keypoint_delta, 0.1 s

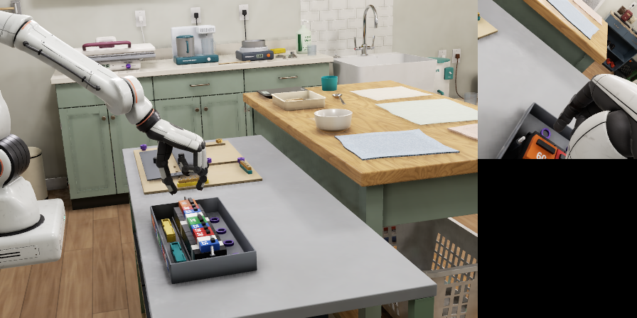R -162 493 1504, 2 100 0, 96 -2 26, 29, tips 21 32 176, 21 102 178, 9 62 105, -14 57 93, -31 55 85. Base. Camera 605, -1 27 96, 100 5 0

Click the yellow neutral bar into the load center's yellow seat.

R500500500496500498504500501t500500500i500499500m500500500r501500499l500500500 B500523500
